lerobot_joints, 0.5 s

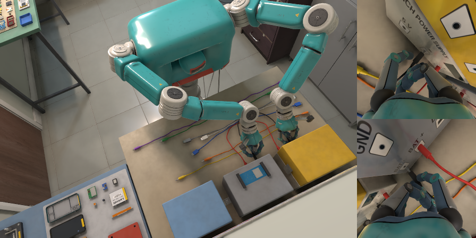R joints 99 1 -98 60 69 -66 -88, 559 90 39, 56 -4 -83, -82 5 -56, 0, tips 0 24 80, 10 0 121, 0 -5 96, -9 0 118. L joints 104 54 -123 106 53 -44 -77, 562 260 35, 57 6 -82, 81 10 57, 0, tips 0 -24 80, 17 0 123, 0 5 97, -17 0 123. Torso joints 422. Base. Camera 774 -205 1021, -46 6 -89, 36 92 -13
{"right_j1.pos": 99.5, "right_j2.pos": 1.4, "right_j3.pos": -97.5, "right_j4.pos": 59.9, "right_j5.pos": 68.7, "right_j6.pos": -66.1, "right_j7.pos": -87.8, "right_grip.pos": 0, "right_thumb_x.pos": 0.0, "right_thumb_y.pos": 23.8, "right_thumb_z.pos": 79.6, "right_index_x.pos": 9.6, "right_index_y.pos": 0.0, "right_index_z.pos": 121.0, "right_middle_x.pos": 0.0, "right_middle_y.pos": -5.2, "right_middle_z.pos": 96.4, "right_ring_x.pos": -9.0, "right_ring_y.pos": 0.0, "right_ring_z.pos": 118.2, "left_j1.pos": 104.2, "left_j2.pos": 54.2, "left_j3.pos": -123.3, "left_j4.pos": 106.4, "left_j5.pos": 52.6, "left_j6.pos": -43.9, "left_j7.pos": -76.7, "left_grip.pos": 0, "left_thumb_x.pos": 0.0, "left_thumb_y.pos": -23.9, "left_thumb_z.pos": 79.6, "left_index_x.pos": 17.1, "left_index_y.pos": 0.0, "left_index_z.pos": 123.3, "left_middle_x.pos": 0.0, "left_middle_y.pos": 5.3, "left_middle_z.pos": 96.6, "left_ring_x.pos": -16.7, "left_ring_y.pos": 0.0, "left_ring_z.pos": 123.3, "t1.pos": 422.2, "forward.pos": 0.0, "left.pos": 0.0, "turn_left.pos": 0.0}

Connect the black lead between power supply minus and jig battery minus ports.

{"right_j1.pos": 99.0, "right_j2.pos": 0.8, "right_j3.pos": -97.2, "right_j4.pos": 57.3, "right_j5.pos": 69.2, "right_j6.pos": -65.6, "right_j7.pos": -90.0, "right_grip.pos": 0, "right_thumb_x.pos": 0.0, "right_thumb_y.pos": 23.8, "right_thumb_z.pos": 84.7, "right_index_x.pos": -5.3, "right_index_y.pos": 0.0, "right_index_z.pos": 112.0, "right_middle_x.pos": 0.0, "right_middle_y.pos": -12.0, "right_middle_z.pos": 85.2, "right_ring_x.pos": 3.0, "right_ring_y.pos": 0.0, "right_ring_z.pos": 110.5, "left_j1.pos": 103.8, "left_j2.pos": 55.9, "left_j3.pos": -123.5, "left_j4.pos": 108.9, "left_j5.pos": 49.0, "left_j6.pos": -42.7, "left_j7.pos": -77.1, "left_grip.pos": 0, "left_thumb_x.pos": 0.0, "left_thumb_y.pos": -23.8, "left_thumb_z.pos": 84.6, "left_index_x.pos": 16.3, "left_index_y.pos": 0.0, "left_index_z.pos": 122.5, "left_middle_x.pos": 0.0, "left_middle_y.pos": 12.1, "left_middle_z.pos": 85.2, "left_ring_x.pos": -16.9, "left_ring_y.pos": 0.0, "left_ring_z.pos": 122.9, "t1.pos": 422.2, "forward.pos": 0.0, "left.pos": 0.0, "turn_left.pos": 0.0}
